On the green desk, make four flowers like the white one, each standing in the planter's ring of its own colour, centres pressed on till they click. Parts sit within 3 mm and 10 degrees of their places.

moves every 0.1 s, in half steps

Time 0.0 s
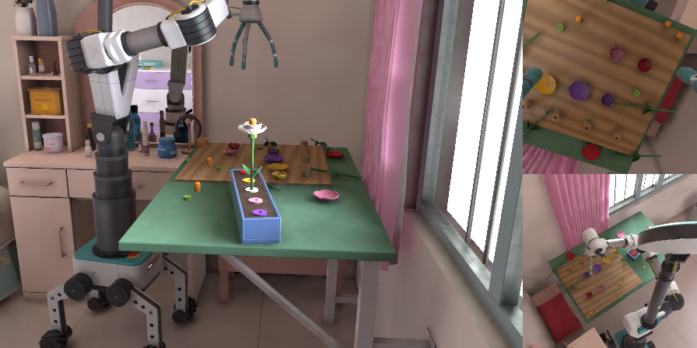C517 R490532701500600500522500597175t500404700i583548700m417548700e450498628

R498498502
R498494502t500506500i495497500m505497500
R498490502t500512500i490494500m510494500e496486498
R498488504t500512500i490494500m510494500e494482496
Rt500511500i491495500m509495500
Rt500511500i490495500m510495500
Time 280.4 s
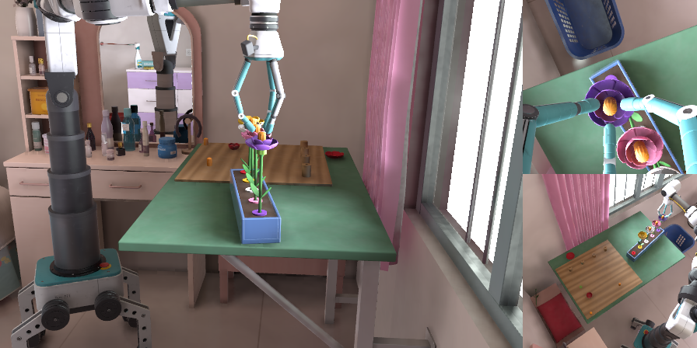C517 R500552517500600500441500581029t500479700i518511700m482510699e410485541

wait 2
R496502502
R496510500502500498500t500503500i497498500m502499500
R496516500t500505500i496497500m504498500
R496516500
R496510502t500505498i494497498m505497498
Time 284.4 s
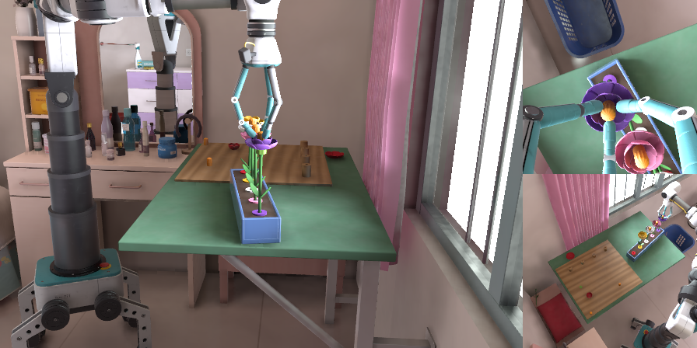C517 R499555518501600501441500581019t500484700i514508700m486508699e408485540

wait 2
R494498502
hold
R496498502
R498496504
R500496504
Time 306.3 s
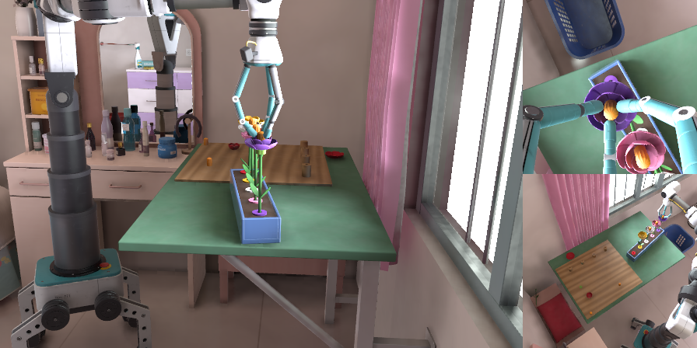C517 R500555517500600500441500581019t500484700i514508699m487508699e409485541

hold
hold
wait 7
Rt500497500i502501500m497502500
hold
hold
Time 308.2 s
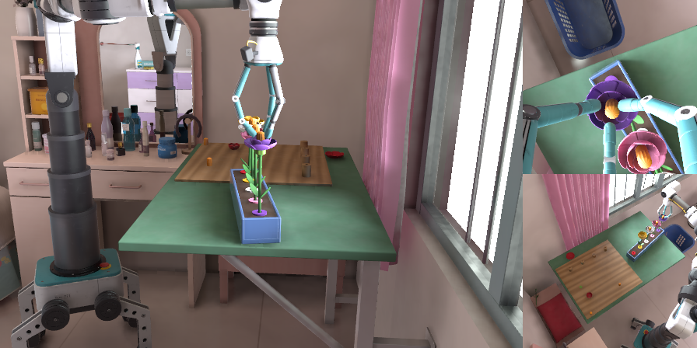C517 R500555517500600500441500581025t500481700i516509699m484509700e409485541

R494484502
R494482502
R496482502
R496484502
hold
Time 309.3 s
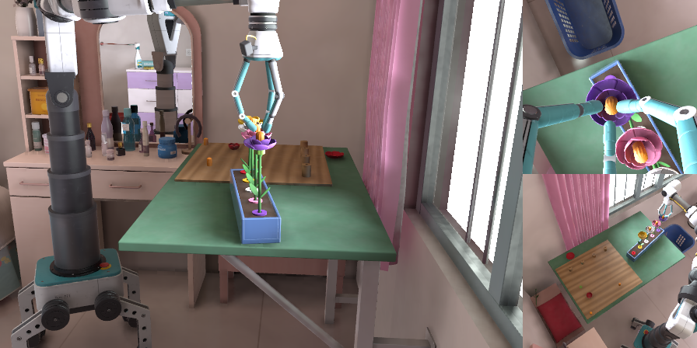C517 R500552517500600500441500581020t500483699i514508698m486508699e409485541

R492514503t500504499i495497499m505497499
R494514502t500499501i502501501m498501501
R496510502t500502499i497499499m503498499
R496504504t500498501i503502501m498502501
R498500506t500499501m498501501
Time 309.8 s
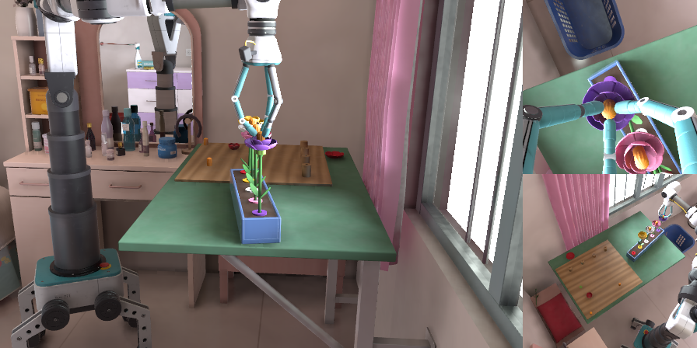C517 R499555517500600500441500581017t500484699i512507699m488507699e408485540

R501498510
R501498510
R501496510
R501496510
hold
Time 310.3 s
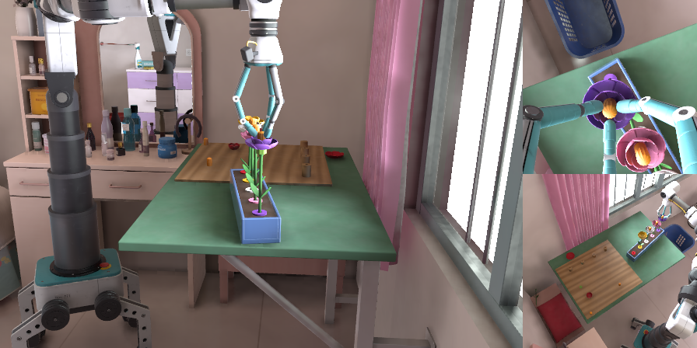C517 R500555518500600500441500581019t500484700i514508699m486508700e409485541

R501496508
hold
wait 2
R496496504
hold
R498496506
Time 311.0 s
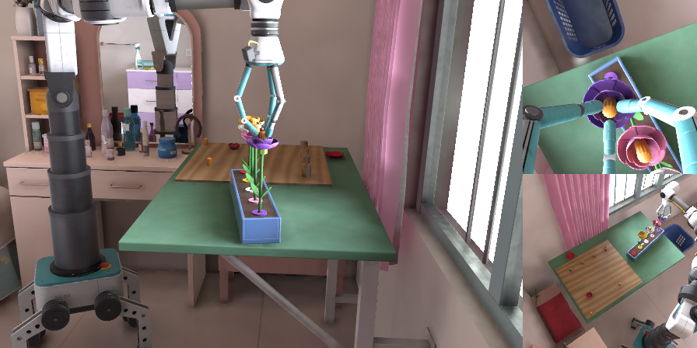C517 R501555519500600500441500581019t500484700i514508699m486508700e409486541

hold
hold
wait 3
R494498500
R492498499
hold
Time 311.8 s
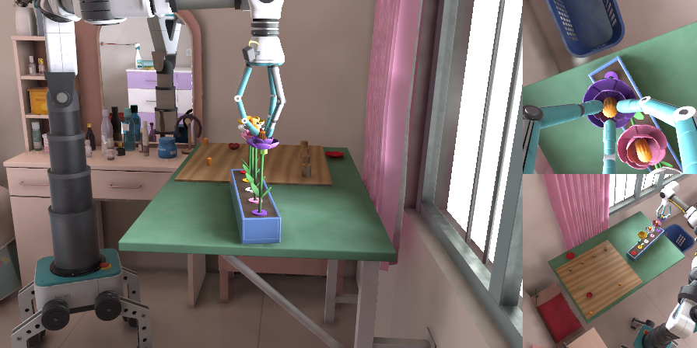C517 R501555519500600500441500581019t500484700i514508699m486508700e409486541

R492496499
R492496499
hold
hold
R494496500
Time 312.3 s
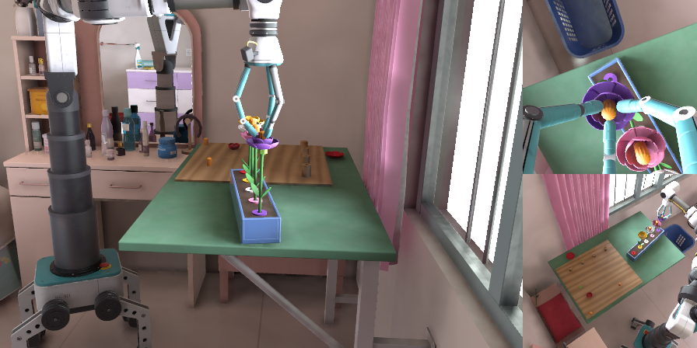C517 R500555519500600500441500581019t500484700i514508699m486508700e409485541

R494496500
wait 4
R494496500
R492496499
hold
R492496499
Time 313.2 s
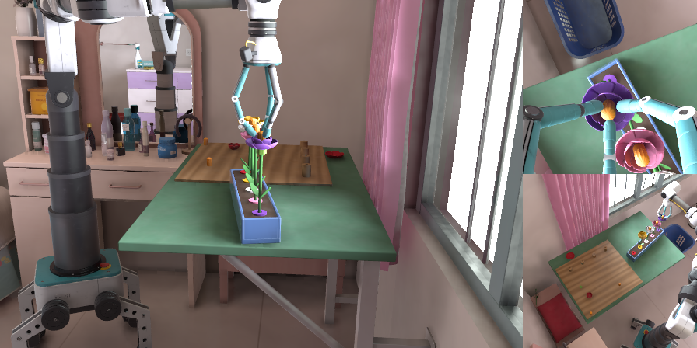C517 R499555518500600500441500581019t500484700i514508699m486508700e408485540

hold
R494496500
R494498500
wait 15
R494496502
hold
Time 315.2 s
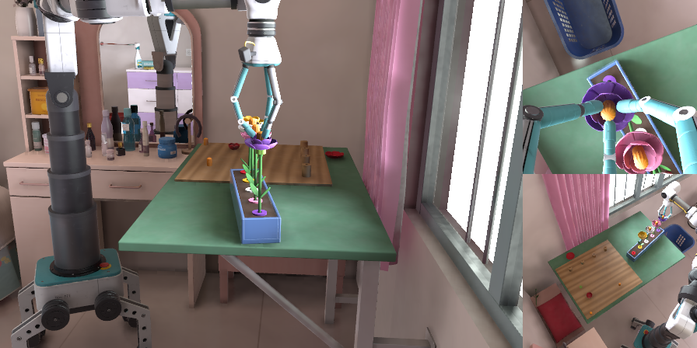C517 R499555518500600500441500581019t500484700i514508699m486508700e408485540

hold
hold
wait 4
R498496502
hold
hold
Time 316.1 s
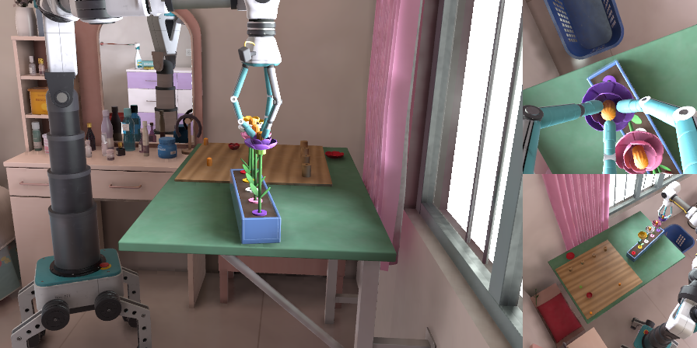C517 R499555517500600500441500581019t500484700i514508699m486508700e408485540

R498496502
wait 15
Rt500498500i502501500m498501500
hold
Rm498501500
hold
hold
hold
hold
hold
hold
hold
hold
hold
R496494502
R496490502
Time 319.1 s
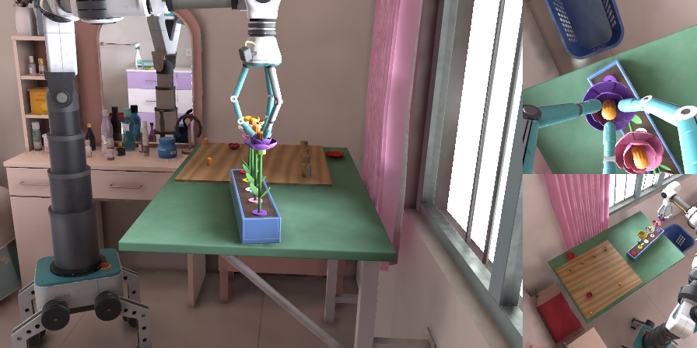C517 R499555517500600500441500581024t500482700i516509699m484509700e408485540

R496484502
R496480502
R496480502
R496482502
hold
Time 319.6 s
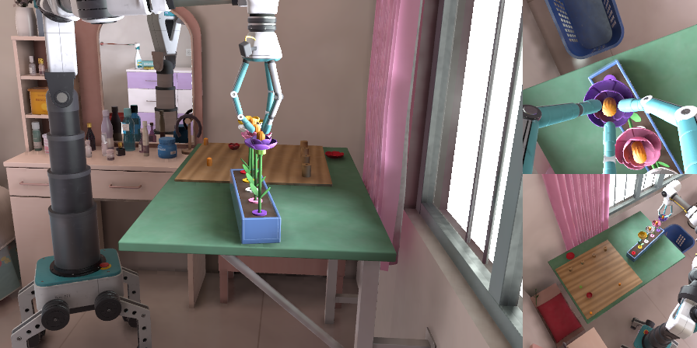C517 R499552517500600500441500581024t500482700i516509699m484509700e408485540

hold
hold
hold
R496476504
R495456510
R489432537500504500500
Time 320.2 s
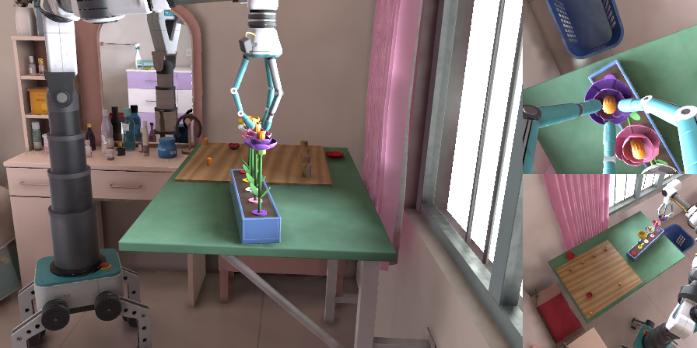C517 R499550518500600500441500581024t500482700i516509699m484509700e408484540

R479422572500508500500
R468430613500512500500
R460448643500516500500t500497500i502501500m498502500
R454470664500518500500i503502500m497502500
R453486674502520500500t500497500
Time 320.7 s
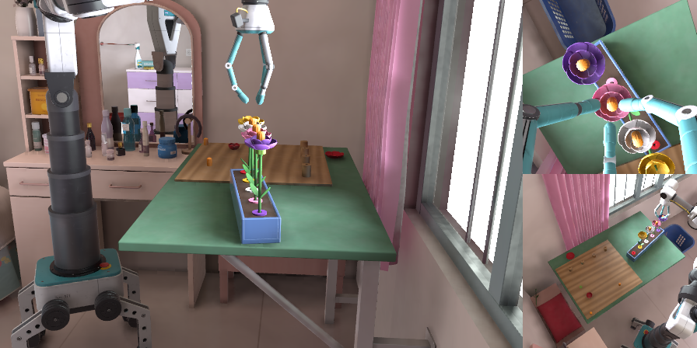C517 R495538537501600499447501585028t500480700i518510699m483510700e402482537

R451500678502520502500
R451508678502520502500
R449516678502520502500
R451520678502518502500
R451524676502518502500e527510514
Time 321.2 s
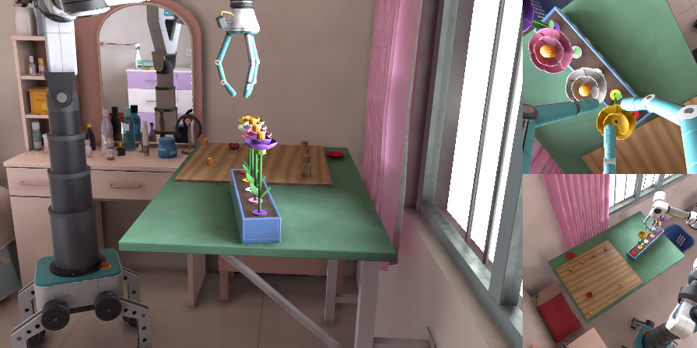C517 R486540571501600499459501591031t500478700i519511699m481511700e401482536

R451526674502518502500e540510519
R451530674502520500500
R451532674502520500500
R453534674502520500500
R453536674502518502500
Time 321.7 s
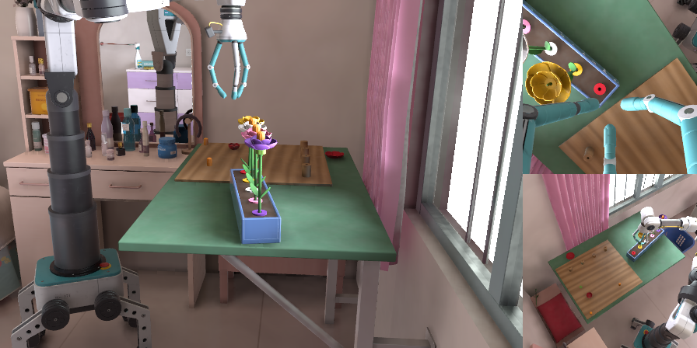C517 R478546604501600499471501596031t500478700i519511699m481511700e411485542

R453538674502518502500
R453538672502518502500
R453540672502518500500
R452542670502520500500e577540591
R450544670502520500500
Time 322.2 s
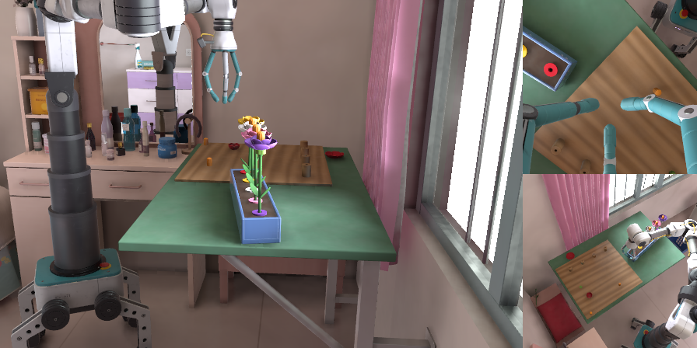C517 R470553634500600500481500598031t500478700i519511699m481511700e427493557

R452544670502520500500
R452546670502518500500
R452550670500518500500
R454550670500518500500
R454552670500518498500
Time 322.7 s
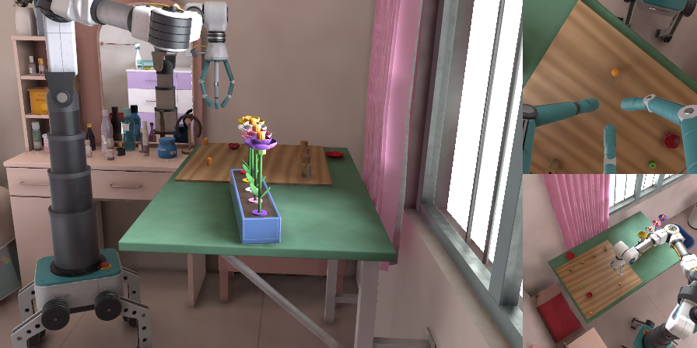C517 R461564669500600499495501600031t500478700i519511699m481511700e441502582

R454552670502518498500e537544642
R452554668502518498500
R454556668502518500500
R454558666502518500500
R454562666502516500500
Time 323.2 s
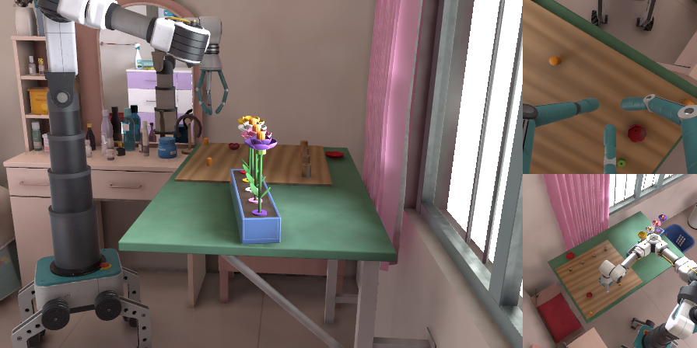C517 R454575702499600499507501600031t500478700i519511699m481511700e447511611

R456564664502516498500
R458568662502516498500
R459570655502516498500
R464568639502514498500
R469566619502512498500e462522611
